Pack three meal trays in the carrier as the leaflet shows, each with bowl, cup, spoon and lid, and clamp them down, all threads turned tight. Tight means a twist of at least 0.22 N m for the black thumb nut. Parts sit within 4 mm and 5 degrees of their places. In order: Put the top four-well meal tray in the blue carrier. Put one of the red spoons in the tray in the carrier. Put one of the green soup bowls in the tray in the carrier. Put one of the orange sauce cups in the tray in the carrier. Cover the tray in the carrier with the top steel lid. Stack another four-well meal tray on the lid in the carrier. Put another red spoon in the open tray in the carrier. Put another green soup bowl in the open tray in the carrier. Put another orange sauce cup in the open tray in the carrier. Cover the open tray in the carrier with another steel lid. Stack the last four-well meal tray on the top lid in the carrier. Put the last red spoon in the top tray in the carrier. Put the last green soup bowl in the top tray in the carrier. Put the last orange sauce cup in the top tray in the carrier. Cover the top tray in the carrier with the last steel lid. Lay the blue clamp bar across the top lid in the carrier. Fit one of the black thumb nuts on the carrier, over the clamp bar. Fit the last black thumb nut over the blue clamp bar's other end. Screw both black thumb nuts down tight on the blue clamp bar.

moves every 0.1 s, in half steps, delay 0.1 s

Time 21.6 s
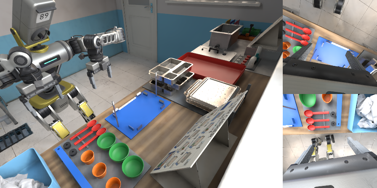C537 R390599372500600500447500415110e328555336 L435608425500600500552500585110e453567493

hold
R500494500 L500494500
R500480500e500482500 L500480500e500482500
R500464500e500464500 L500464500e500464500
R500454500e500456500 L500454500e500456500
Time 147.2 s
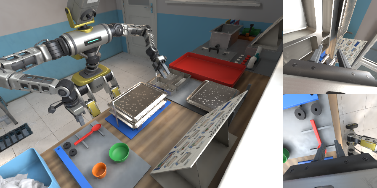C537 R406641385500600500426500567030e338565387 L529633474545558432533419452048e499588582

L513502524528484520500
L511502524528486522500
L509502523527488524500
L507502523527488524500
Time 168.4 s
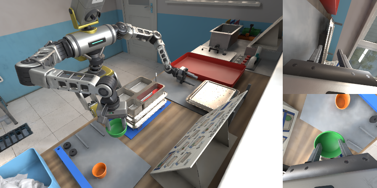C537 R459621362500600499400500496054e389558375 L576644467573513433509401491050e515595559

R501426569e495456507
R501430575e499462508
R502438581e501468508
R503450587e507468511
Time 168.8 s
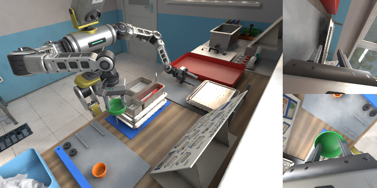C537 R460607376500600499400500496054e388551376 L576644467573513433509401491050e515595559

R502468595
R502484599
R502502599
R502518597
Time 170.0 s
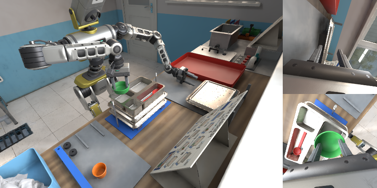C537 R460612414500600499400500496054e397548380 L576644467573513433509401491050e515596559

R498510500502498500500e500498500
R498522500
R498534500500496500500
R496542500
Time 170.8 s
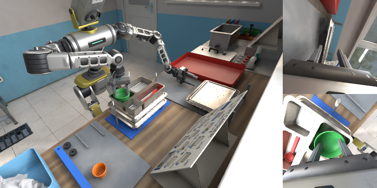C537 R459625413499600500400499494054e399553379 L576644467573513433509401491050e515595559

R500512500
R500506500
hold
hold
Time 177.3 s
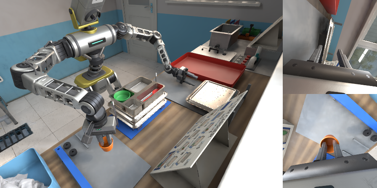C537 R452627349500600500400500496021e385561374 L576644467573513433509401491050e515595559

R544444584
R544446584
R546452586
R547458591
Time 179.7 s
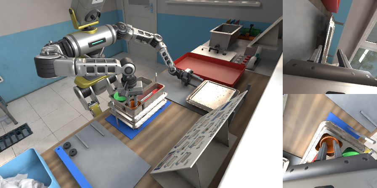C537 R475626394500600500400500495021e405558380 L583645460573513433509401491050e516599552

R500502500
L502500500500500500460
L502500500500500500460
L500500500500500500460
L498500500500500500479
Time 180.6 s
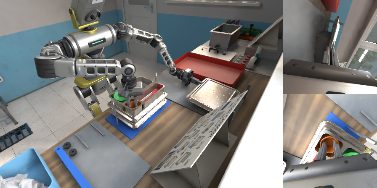C537 R475626394500600500400500495021e405558380 L584644460573512433509401492004e516600551

hold
hold
R500500500500500500490
R500500500500500500490
hold
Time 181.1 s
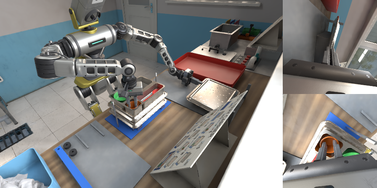C537 R475626394500600500400500495011e405558380 L584645460573512433509401492004e516600551

hold
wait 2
R502488500 L500490500
R500474500 L500478502
R498458498500502500500 L499458508
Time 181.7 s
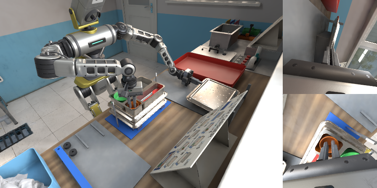C537 R475626394500600500400500495011e405558380 L584644460573512433509401492004e516599551

R495450493500506500500 L494442517
R486458480500518500500 L484444530494500497500
R478476467500530500500e474480495 L475452537495500495500
R473490458500536502500 L463450522497500496500
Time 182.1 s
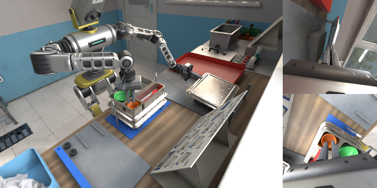C537 R473616391500600500400500504011e401552380 L581633465573512433509401492004e515591561

R471498458500538500539 L454442496497500496500
R471504458500538500500 L447436471495500495500e503476506
R471506458498538500500 L443432457
R471506458498540500500 L442432448495502495500
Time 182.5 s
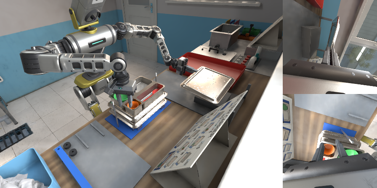C537 R467615383500600500404500529050e396552378 L572623464573509433507400493004e515586564

R471506460500538500500 L443436442495502495500
R473506458500538500500 L450442447
R471508458500538502500 L457450454496502498500
R471510458500538500500 L472464468
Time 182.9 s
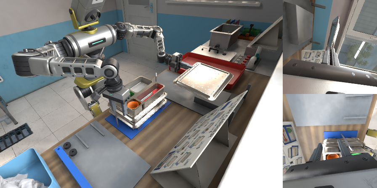C537 R461617374500600500417500556050e389553376 L560609453574507433505400495004e517586559

R471510458500538500500 L482476482
R471510458500538500500
R471510460500538500500 L498496498
R471512460500538500500
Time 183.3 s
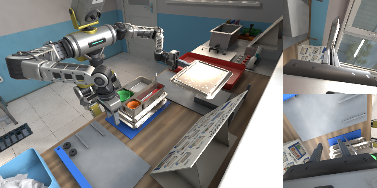C537 R454619363500600500439500579050e383555375 L556604448573506432504400496004e519587556

R469512460500538500500
R469512460500538500500
R469512460500538502500
R471512460500538502500e486498500
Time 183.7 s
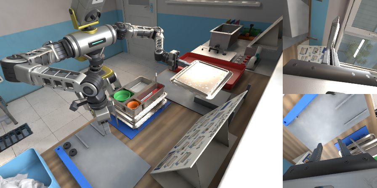C537 R448621356500600500462500592050e379556374 L556604448573506432504400496004e519587556

R471512460500538500500 L500498500
R469512460498538500500 L500498500496500498500
R467514460498538500500
R469512460500538500500
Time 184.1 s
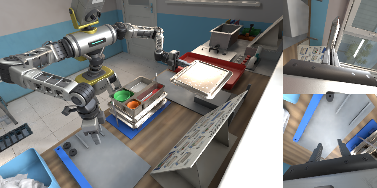C537 R441624347499600500490500599050e376557374 L556604448573505432504400496004e518587556

R469510460500538500500
R469510460500538500500
R469510460500538500500
R469510462500538500500
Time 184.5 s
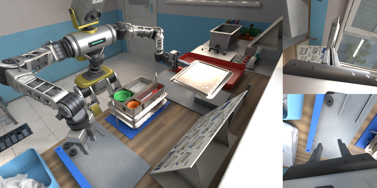C537 R434627337500600500523500597050e373559374 L556604448573505432504400497004e518587556

R469510462500538500500
R469510460498538500500
R469514460498538500500
R469522462500536500500
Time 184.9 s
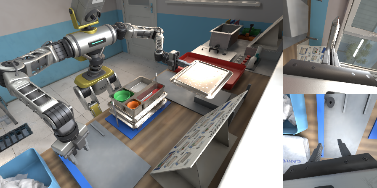C537 R427629328500600500550500587050e372561373 L556604448573505432504400497004e518587556

R472528464500534500500
R481530475500524500500
R491526489500512500500
R496516498
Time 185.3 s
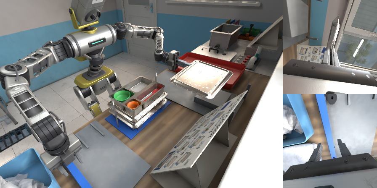C537 R421635322500600501567499574050e374565373 L556604448573505432504400496004e518587556

hold
R500500500
L498498500
B499500500
B491500500
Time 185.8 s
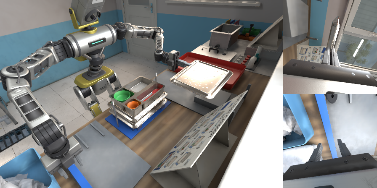C537 R421637322500600501568500574050e374565373 L556604448573505432504400497004e518587556

B476500500
B461500500
B451500500
B448500500
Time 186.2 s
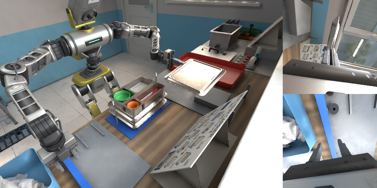C537 R411637332500600501568500574050e363565383 L545604458573505432504400497004e508587567

B453500500
B465500500
B481500500
hold
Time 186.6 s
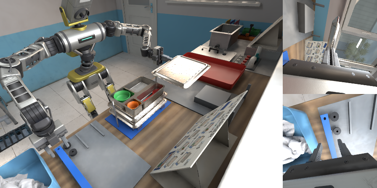C537 R399636343500600500568500574050e352565393 L533603470573505432503400497004e497587577

hold
hold
hold
hold
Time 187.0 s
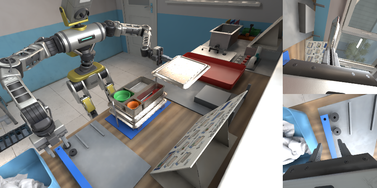C537 R399637343500600500568500574050e352565394 L534604469573505432504400496004e497587578

hold
L495492495
L485486490
L467486476
L447492459
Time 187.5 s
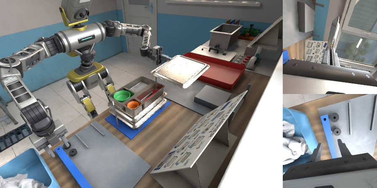C537 R399637343500600500568500574050e352565394 L532602468573505432504400496004e497588575

L428498449496500498500
L418502445
L412502447e504538422
L409500452e498534419
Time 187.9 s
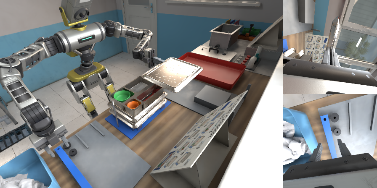C537 R399637343500600500568500574050e352565394 L516602457574504432503400497004e499597560

L404498460496502498500e490538420
L403502468
L400502475
L399498483496500500500
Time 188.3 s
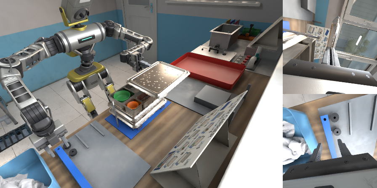C537 R399637343500600500568500574050e352565394 L498602449574503432502400498004e497603547

L401498489
L408502494e464530435
L430516499
L456532500
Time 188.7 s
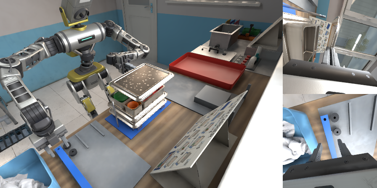C537 R399637343500600500568500574050e352565394 L476603447574502433502400499004e489612531

L480550499
L494558499
L500548500
L500532500
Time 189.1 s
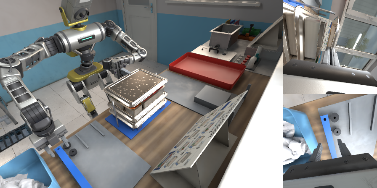C537 R399637343500600500568500574050e352565394 L470612447574502432502400499004e485617530

L500514500
L500502500498500498500
Le503494494
hold
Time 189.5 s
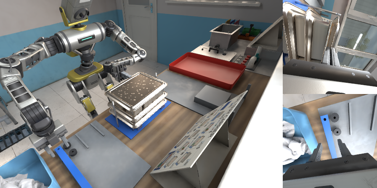C537 R399637343500600500568500574050e352565394 L470617447574502432502400499004e484618532

hold
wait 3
L502498498
hold
hold
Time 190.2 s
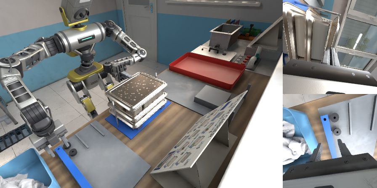C537 R399637343500600500568500574050e352565394 L470617447574502432502400499004e484617531

hold
L500504500
L500512500500498500500
L500516500
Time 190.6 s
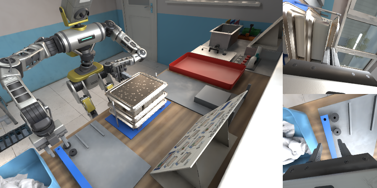C537 R399637343500600500568500574050e352565394 L470618447574502432502400499004e484618531

L500514500
L500512500
L500510500496500498500
hold
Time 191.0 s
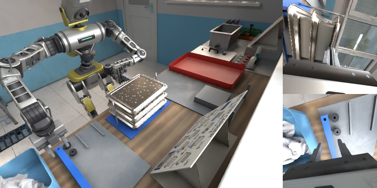C537 R399637343500600500568500574050e352565394 L471621447574502433502400499004e483619532

L500502500500502500520
hold
hold
hold
